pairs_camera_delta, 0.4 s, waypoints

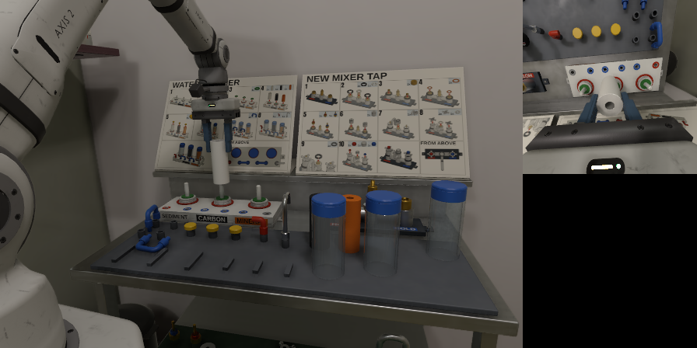R -108 -68 877, 5 97 25, -97 -2 26, 41. Camera 343, -4 -97 -25

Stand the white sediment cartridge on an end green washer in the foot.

position x=-100 y=-17 z=+53 rotation rx=+0.1 ry=-0.2 rz=+0.4 grip=-7
